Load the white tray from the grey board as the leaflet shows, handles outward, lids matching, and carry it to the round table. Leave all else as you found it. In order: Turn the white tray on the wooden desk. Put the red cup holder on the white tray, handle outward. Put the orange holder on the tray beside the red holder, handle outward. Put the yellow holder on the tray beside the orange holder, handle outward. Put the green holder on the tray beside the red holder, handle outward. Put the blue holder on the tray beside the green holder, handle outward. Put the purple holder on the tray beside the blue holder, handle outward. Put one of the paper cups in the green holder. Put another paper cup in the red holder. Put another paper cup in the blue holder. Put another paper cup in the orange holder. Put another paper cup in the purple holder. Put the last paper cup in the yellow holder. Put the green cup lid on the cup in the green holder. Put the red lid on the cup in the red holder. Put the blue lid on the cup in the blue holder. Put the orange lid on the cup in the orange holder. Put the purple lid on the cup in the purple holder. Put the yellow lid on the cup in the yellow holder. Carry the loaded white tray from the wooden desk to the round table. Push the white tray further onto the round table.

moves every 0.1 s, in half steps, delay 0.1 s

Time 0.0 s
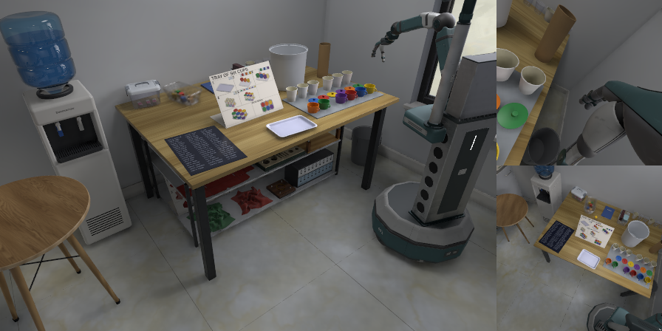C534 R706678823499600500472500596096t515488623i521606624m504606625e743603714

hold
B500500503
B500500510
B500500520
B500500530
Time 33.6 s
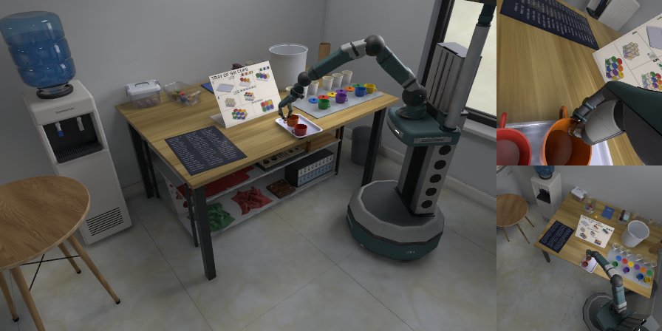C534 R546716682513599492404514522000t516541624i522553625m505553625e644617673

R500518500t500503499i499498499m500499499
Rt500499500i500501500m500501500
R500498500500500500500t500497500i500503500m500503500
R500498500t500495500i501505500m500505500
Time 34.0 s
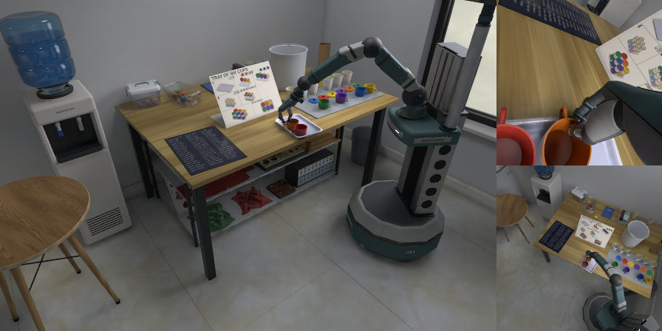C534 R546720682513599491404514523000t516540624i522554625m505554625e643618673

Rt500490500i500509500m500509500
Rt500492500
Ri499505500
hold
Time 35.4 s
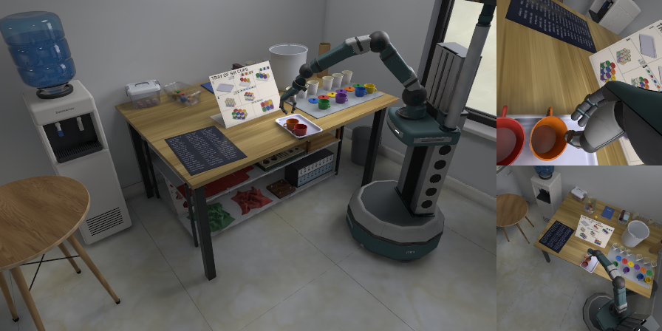C534 R554703688518598500402518513018t516530624i521564625m504564625e655609675

R607500577523456479500t500499500
R609502579521456477500
R611502581516458475500i500501500m500501500
R609502581514458475500
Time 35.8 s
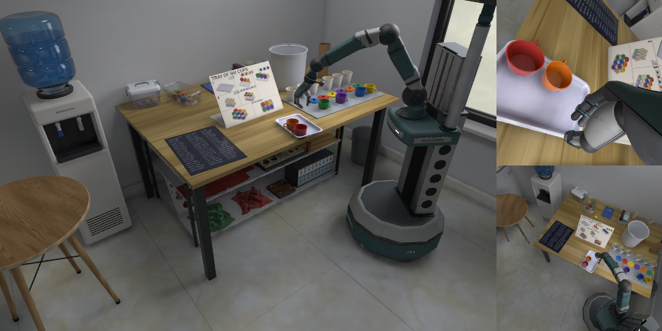C534 R578703705529593523406532486019t515530624i521564625m504564625e665603678

R611502583513458477500
R611502583511460477500
R611502583507460478500
R614504585505462478500
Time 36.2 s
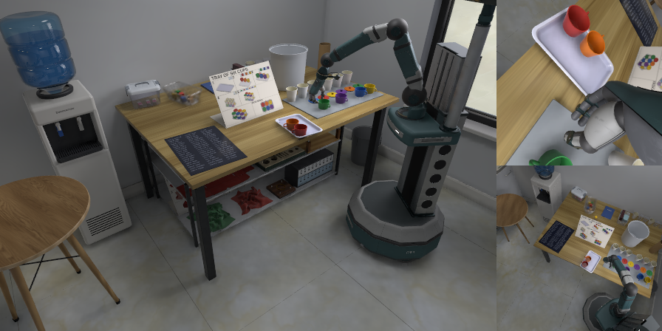C534 R601703723533585541421549463020t515529624i521564625m504565625e675599681

R614502585501464478500
R616500587499466480500
R616502585497466482500t500499500i500501500m500501500
R616502585493468482500
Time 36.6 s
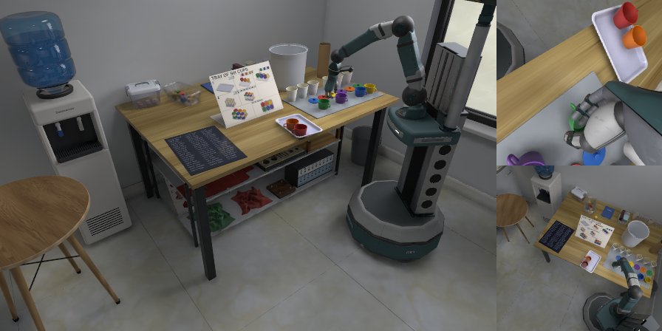C534 R622703738533580550439559447020t515529624i521564625m504565625e680598684

R614500585491470485500
R614500585489470489500
R614500585487470491500
R613500583486472493500
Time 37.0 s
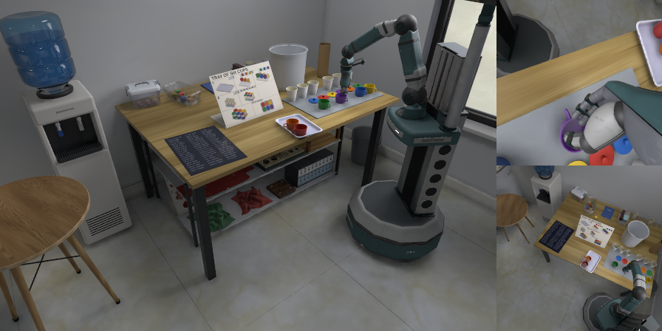C534 R649703758529580553462560430022t515528624i521565625m504565625e687599692

R613500583484472495500t500499500i500501500
R611500583484472499500
R607500581484472501500
R595502572484474503500
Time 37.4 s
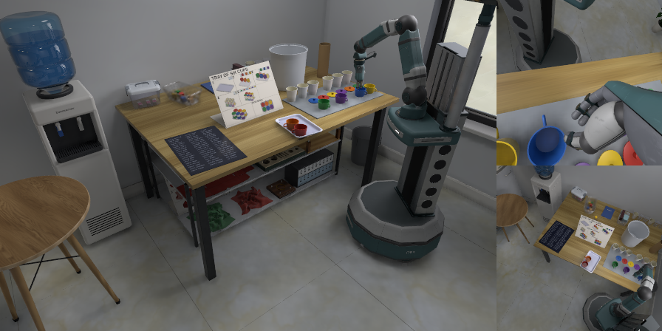C534 R674703776520585548480552417023t515528624i521566625m504566625e692602704

R580504561486476505500m500501500
R557512545490482505500
R534518530494490502500
R513514515498496502500
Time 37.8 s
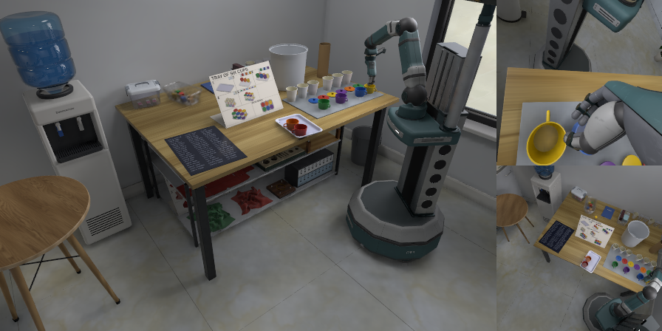C534 R689704787511590543492544410024t515528624i521566625m504566625e696607712

hold
hold
hold
R500500500
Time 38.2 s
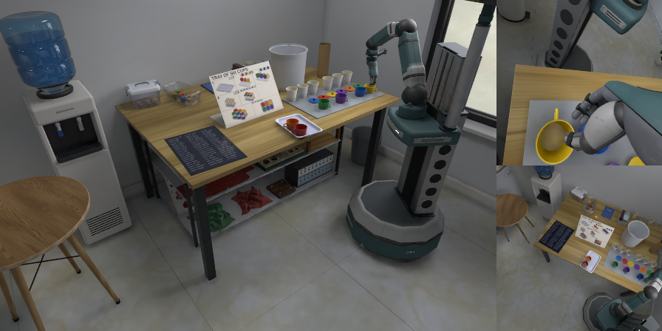C534 R690705789509590542493543410024t515528624i521566625m504566625e696608714

hold
R500510500
R500530500
R500544498t500502500i500499500m501499500
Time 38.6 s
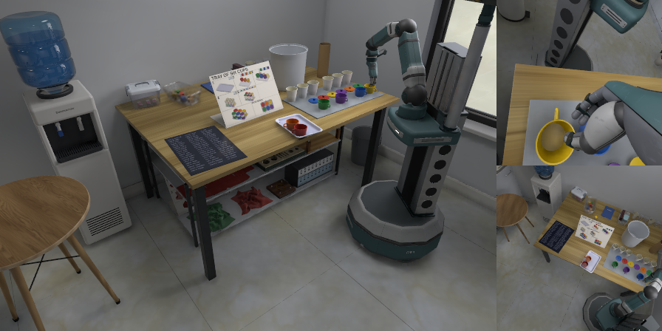C534 R690708789509590542493543410024t515528624i521566625m504566625e696609715

R502546498t500507499i500496499m501497499
R502540498t500501500i499500500m500499500
R500532500t500505499i500497499m500498499
R500518500t500499500i500501500m500501500
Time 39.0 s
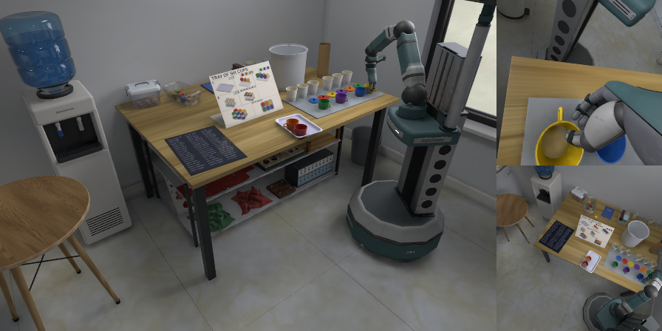C534 R691717789509590542493543410018t515531624i521564625m504565625e696611718

R500508500t500505499i500497500m500498500
Rt501510497i500494499m500497499
R500500500t501512497i499492498m500496499
Rt500497501i500502500m500501500
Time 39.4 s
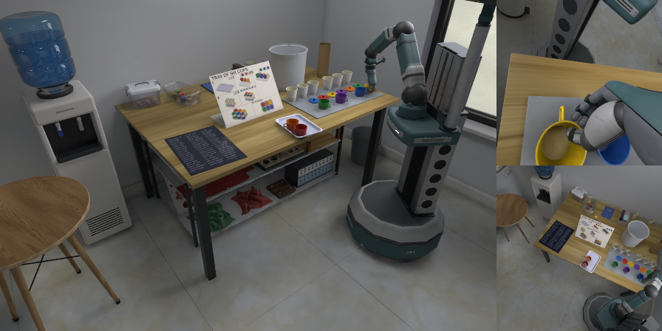C534 R691718789509590542493543410006t516540621i521559624m504562624e696612719

Rt499495503i500501502m500498501
R500502500t499490503i501506502
Ri500504501m500497501
Rm500496500
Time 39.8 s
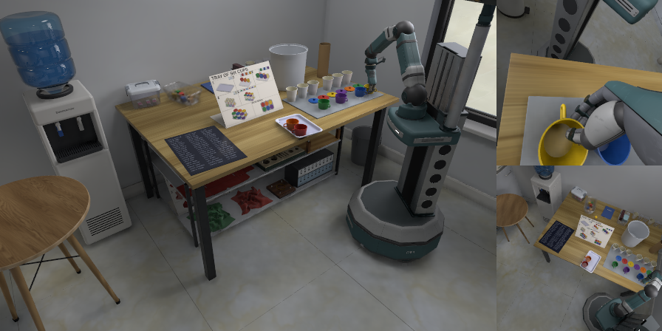C534 R691718789509590542493543410015t515532624i521563625m504560625e696612719

Rm500495500
Rm500495500
Rm500495500
Rm500495500
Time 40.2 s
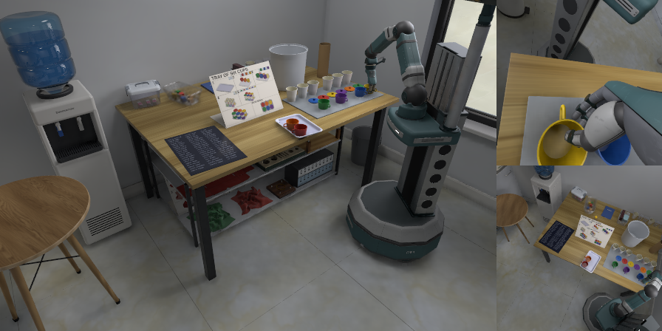C534 R691718789509590542493543410015t515531624i521565625m504556625e696612719

Rt500502500i500499500m500500499
Rt501508498i500495499m500499499
Rt500505500i500495500m500498500
Rt500504500i500495500
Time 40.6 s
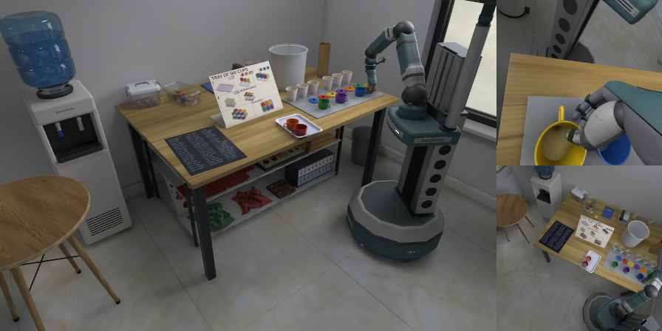C534 R691718789509590542493543410006t516536623i521562625m504553625e696612719

R500488500i500497501
R500468500t500503500i500495500
R500444500t500504500i500495500
R498422498t500499500i500494500
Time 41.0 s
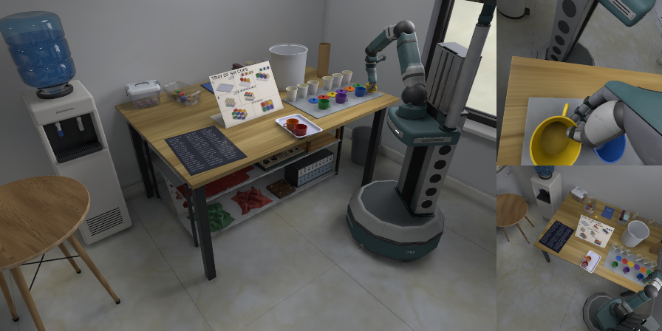C534 R691712789509590542493543410002t515537624i521557626m504551625e696610716

R477418485504506498500t500503499i500497499m500498499
R442432468508514496500t500508497i500495497m500496498
R413456449512520495500t501516494i500493496m500495497
R394482439516526495500
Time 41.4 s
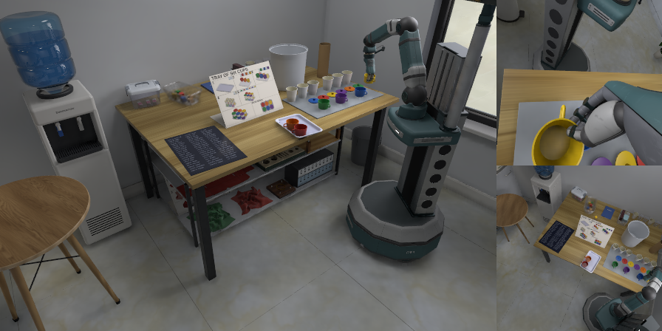C534 R680697782516587546486548414000t515540623i521554624m504550625e693603705

R388498435516528497500m501495498
R388502435516526501500
R388502435516526503500t501511496
R388502433514528505500m500494497
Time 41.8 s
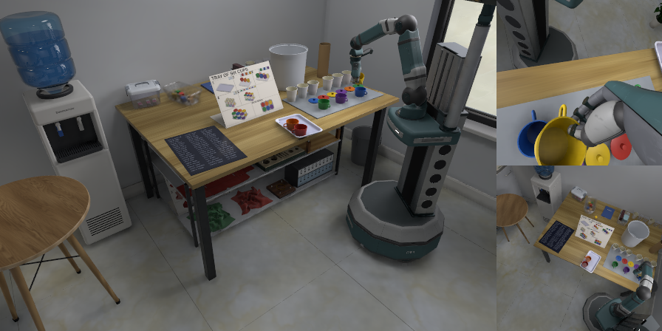C534 R655697768526581552469558425000t516540623i522553624m505550625e687599695

R386502435512530507500
R386502435511530509500
R384502435511530511500
R384502435509530515500
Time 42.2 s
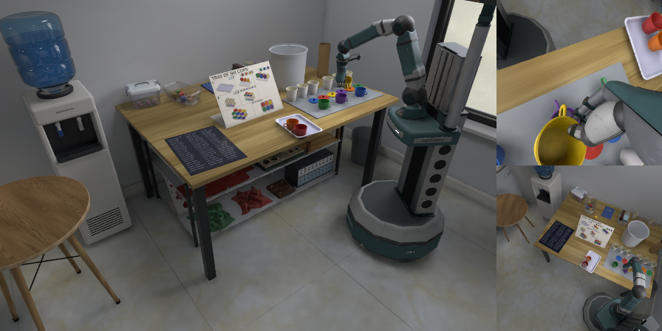C534 R631697754532579552450561438000t516540623i522553624m504550625e681599689

R384502433507532516500
R384500433503534518500
R382500433501536518500
R382500433499538520500
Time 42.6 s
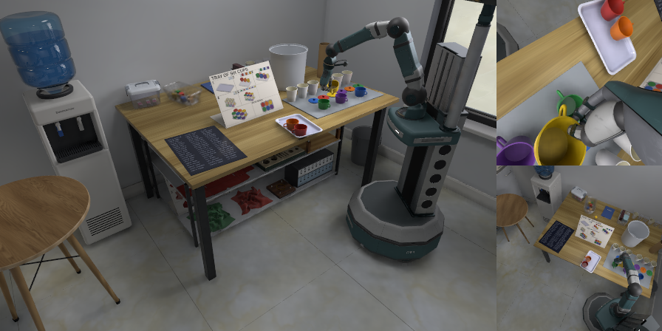C534 R607697740535582546430555456000t516540623i522553624m504550625e673601686

R382500433497538522500
R382500433495538522500
R384502433493540522500
R384502433489542523500
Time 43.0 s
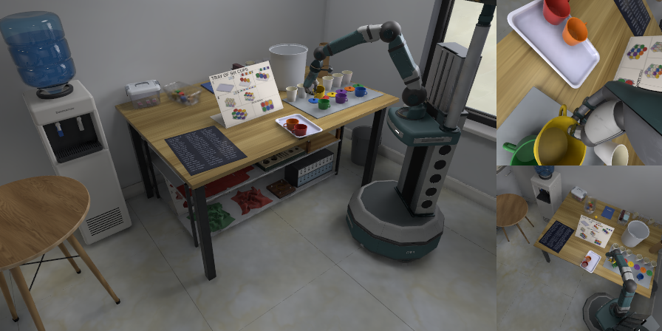C534 R582697726534588532412542477000t516540623i522553624m504550625e663605684

R384500433487542523500
R384500433485542523500
R386500435484542525500
R388500437482544525500
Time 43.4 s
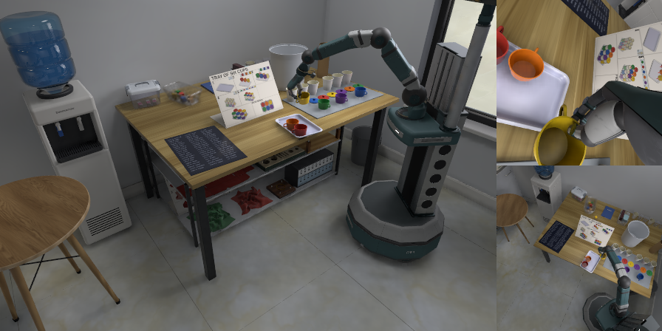C534 R557697712526596513403526503000t516540623i522553624m504550625e652612682

R398506442481540521500
R411518449483534519500
R436532464487524515500
R465542480493514508500
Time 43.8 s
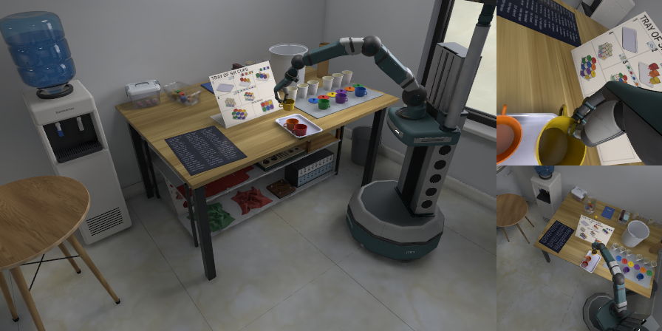C534 R539700701515599496404516524000t516540623i522553624m504550625e643620680

R486536493
R496518498
R500504498500500502500
hold
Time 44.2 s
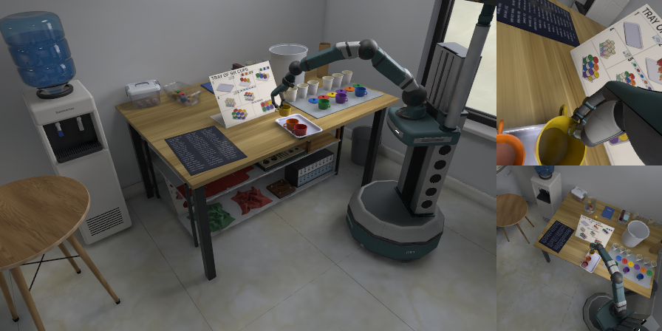C534 R537705700513599494405514526000t516540623i522553624m504550625e641623680

Ri499494498m500494496
R500504504502496498500
R500508506504490496500
R499522508506488494500
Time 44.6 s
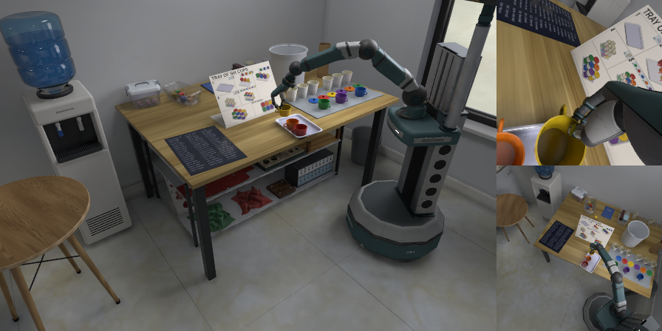C534 R537706700515599496404515523000t516540623i521554625m504549624e640623680

R498542506504492496500
R500550504502496498500
R500544502
R500534500
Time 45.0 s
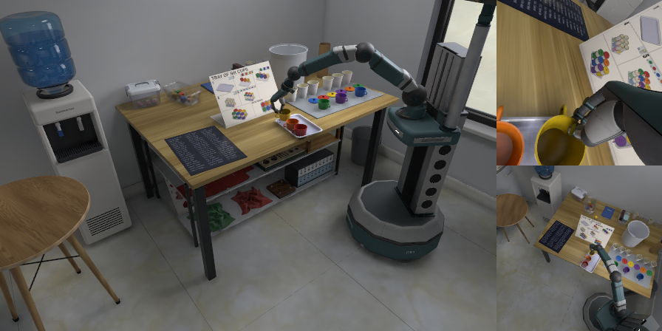C534 R537715701517599498403517520000t516540623i521554625m503549624e637627681

R500530500
R500522500t500506498i500497499m501497499
Rt499500500i500499500m500499500
Rt500498500i500502500m500502500
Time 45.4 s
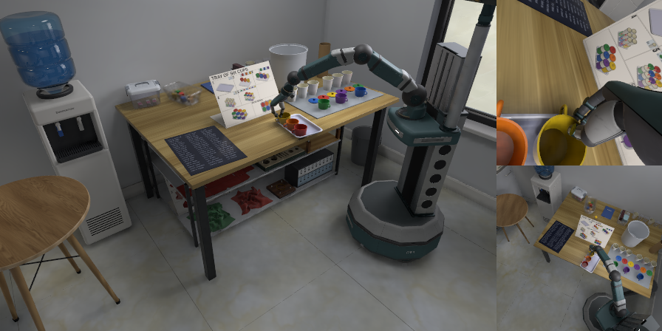C534 R537719701517599498403517520000t516540623i521554625m504550625e636629681

Rt500496500i500504500m499504499
Rt500492500i500509500m499514501
Rt500490500m500513500
Rt500494501m501509501
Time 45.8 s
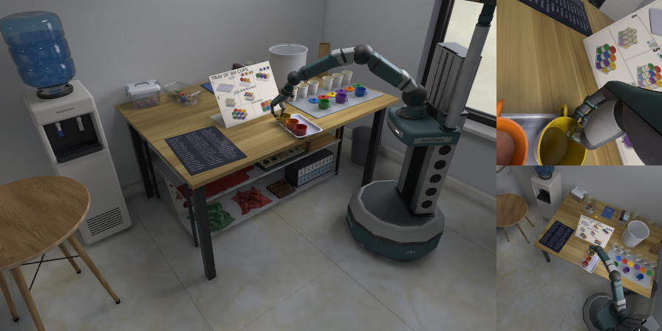C534 R537719701517599498403517520009t515535623i521560625m503557625e636629681

hold
hold
hold
R500476500
R502452500
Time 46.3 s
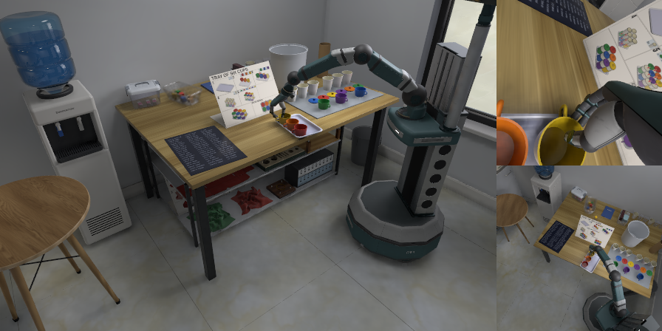C534 R537719701517599498403517520018t516530624i521563625m504563625e637628681

R508428503502494496500
R521420509505486492500t500499500m500501500
R558444524515460479500
R595478540522436465500i500501500
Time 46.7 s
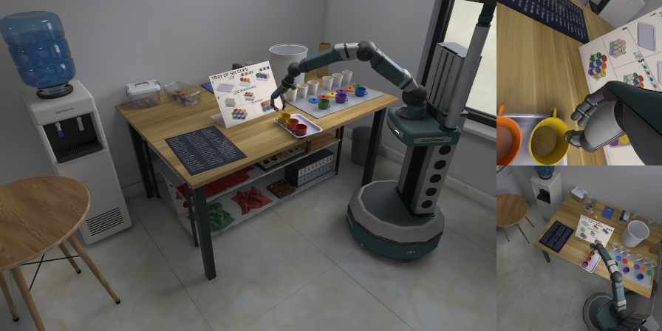C534 R541704703521598504403521512018t516530624i521563625m504563625e642622681

R613498547519422459500m500501500
R619502551515418457500t500499500i500502500m500501500
R624502552509416457500
R626504554501416460500t500499500m500501500
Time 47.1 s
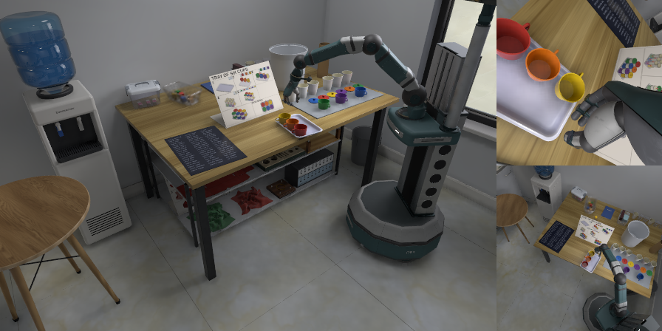C534 R562703713536588531416545470020t516529624i521564625m504564625e647617683

R628504556494416462500
R626502554488420465500t500499500m500501500
R615500551482430471500i500501500
R597502542481442477500
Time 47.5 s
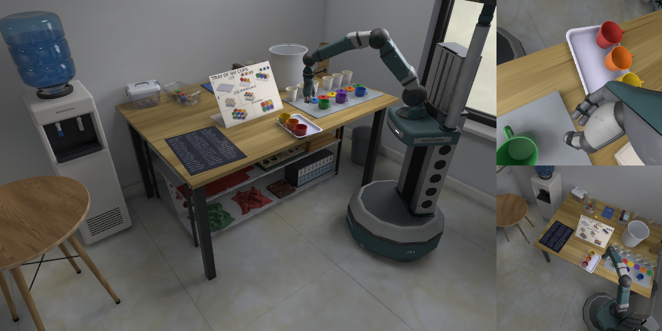C534 R592703727531580552468560427022t515528624i521565625m504566625e657610688

R570512530483458483500
R545520517487474489500
R520516507494488494500
hold
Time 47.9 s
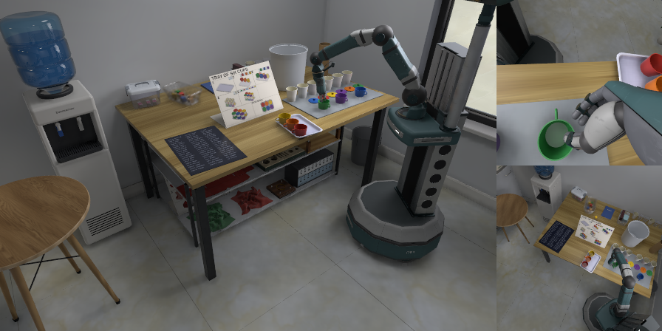C534 R605705733525582551496553416023t515528624i521566625m504566625e660610691

R500500498
hold
R500504500
R500520500
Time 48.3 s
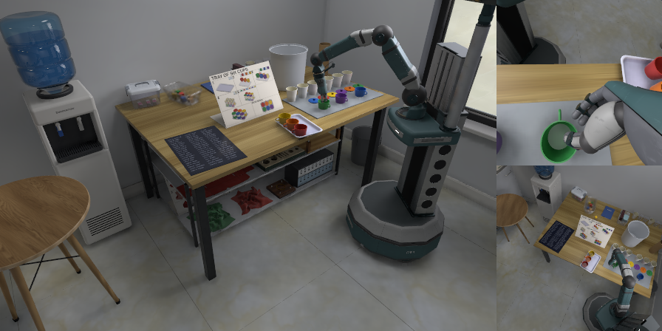C534 R606705733525582551497553415023t515528624i521566625m504566625e660610691

R500538500i500501500
R498548502t500504499i500499500m500499500
R500546502t500503500i500497500m500497500
R502536500
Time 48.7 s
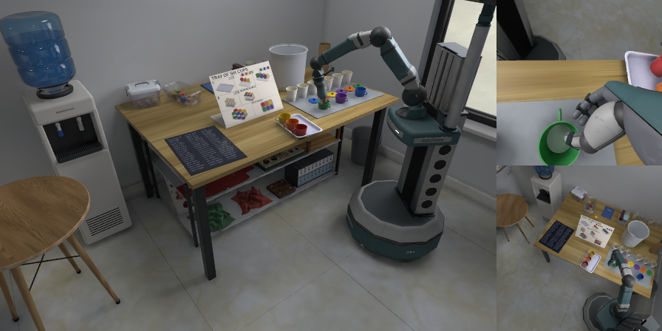C534 R605714733525582551497553415022t515529624i521566625m504565625e656613693

R500524500i499500500m500499500
R500512500t500506498i500497499m500498499
Rt500501500i500499500m500499500
Rt500507498i500495499m500497499
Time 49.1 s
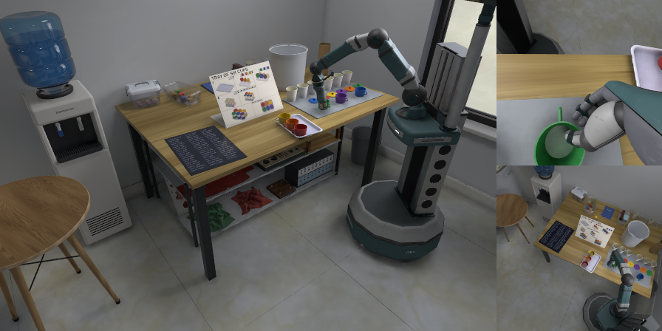C534 R606718733525582551497553415015t516533623i521563625m504563625e655614693

R500500500t501510497i500493498m500496499
Rt500501501i500498501m500496501
R500502500t499498502i500499501m500497501
Rt499497503m500497501
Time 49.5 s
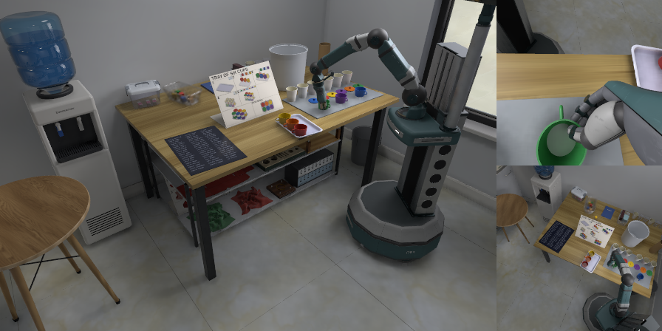C534 R606718733525582551497553415006t516538623i521559624m504559625e655614693

Rt500502501i500496500m500495500
Rt500505500m500495500
Rt500506500i500496501m500495500
Rt500505500i500496501m500498500
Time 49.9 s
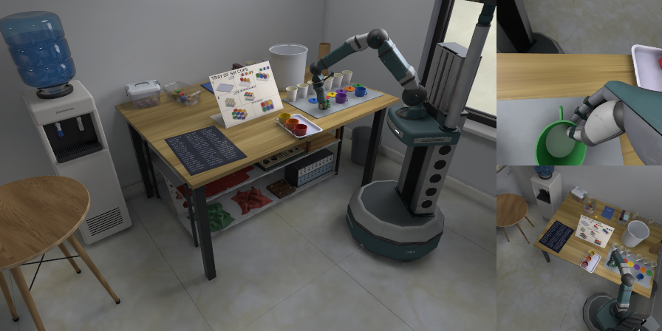C534 R606718733525582551497553415002t515538625i521556625m504554626e655614693

Rt500499500i500495500m500500499
Rt500505498i500496498m500497498
Rt501511496i499494497m500495498
Rt502518493i499493496m501493497
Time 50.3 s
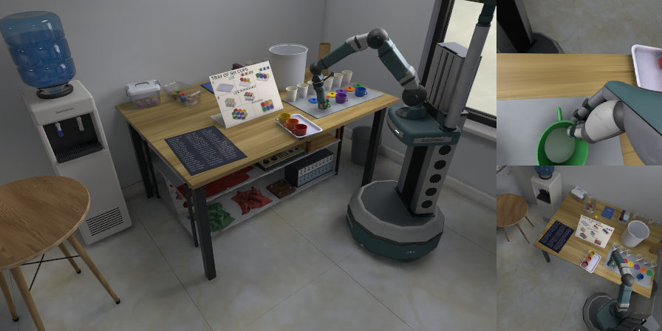C534 R606718733525582551497553415000t515539625i521553626m504554625e655614693

Rt502518493i499491496m501494498
R500498500t501516494
R500480500
R500458500
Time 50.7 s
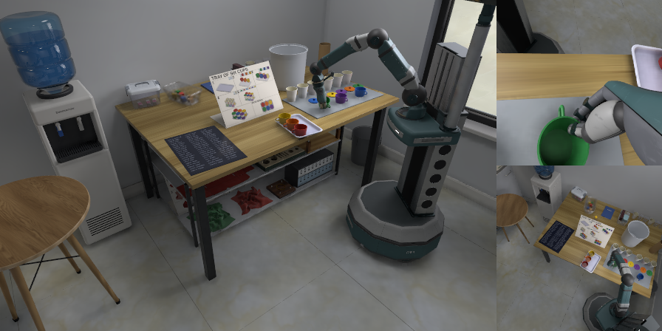C534 R606718733525582551497553415000t516542624i521554625m504552625e655614693

R500434498500498500500
R498418492498494498500
R492422462494478496500
R484438431490458495500
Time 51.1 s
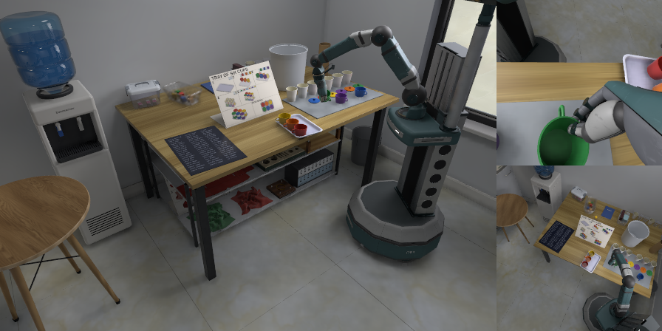C534 R605703731523583551500552415000t515542624i521554625m504552625e661608689

R478466409485444491500
R478488401483436489500
R476500401481434489500
R476500401481434489500
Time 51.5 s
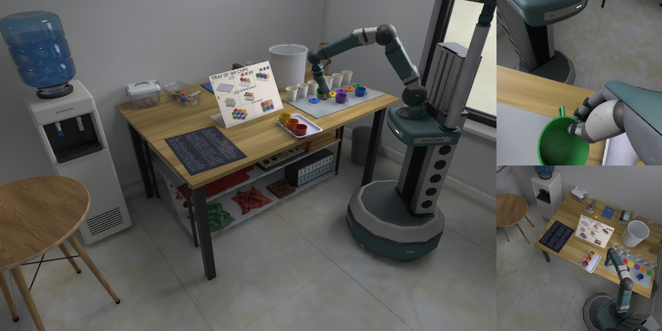C534 R600697711507587548540542419000t515542624i521554625m504552625e659607680

R476500403481434489500
R476500403481436489500
R476500403479436487500
R474502407479438487500
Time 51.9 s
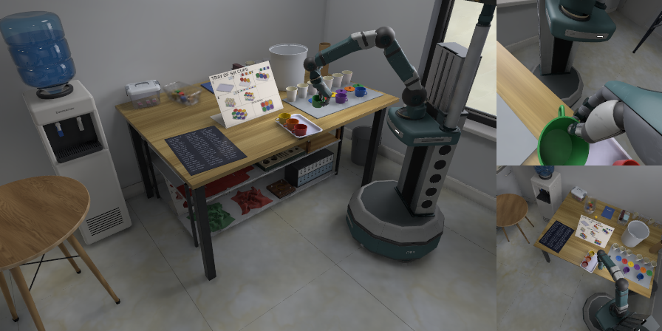C534 R595697691494593538574529439000t515542624i521554625m504552625e656608673

R477512419481446489500
R482522435485458491500
R488534461490474493500
R493538484496488496500
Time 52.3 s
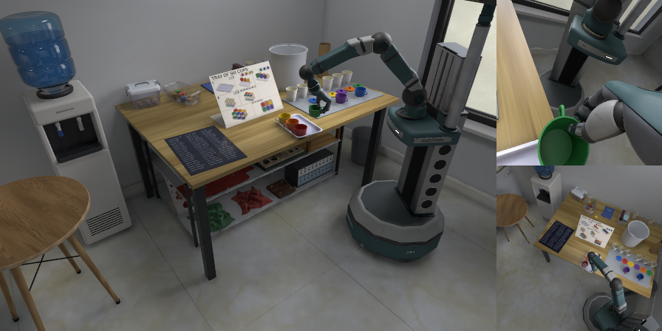C534 R589700671491597521595515473000t515542624i521554625m504552625e648613665

R498524498498496500500
R502508502
hold
hold
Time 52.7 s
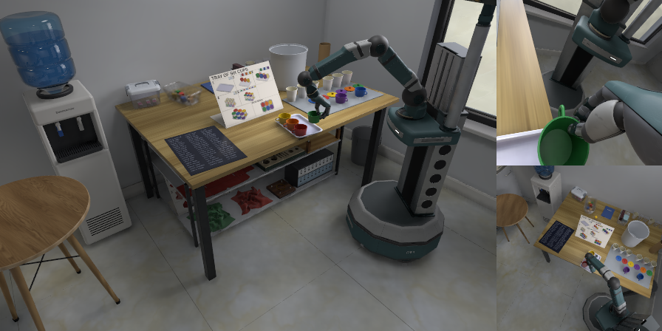C534 R589705670491598519596514476000t515542624i521554625m504552625e647614664

hold
hold
R498510496498496506500
R498522494497494510500
R498536496497494508500
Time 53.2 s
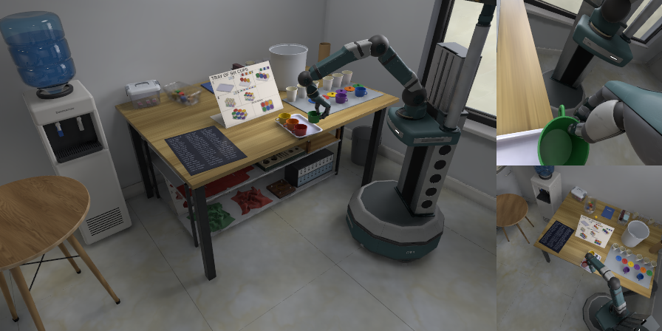C534 R589706669488598518596516478000t515542624i521554625m504552625e648614664

R498548500
R500548500500500500500
R500536500
R502528500
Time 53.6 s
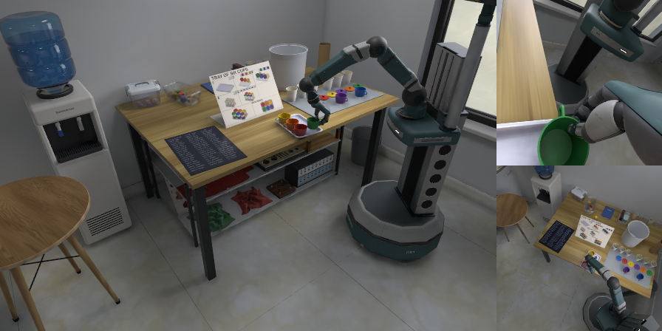C534 R588716669485597517596518479000t515542624i521554625m504552625e645616664

R500524500t501511496i500493497m500496498
R500514500t500504499i500497499m500498499
Rt500499500i500501500m500501500
Rt500497500i500503500m500503500
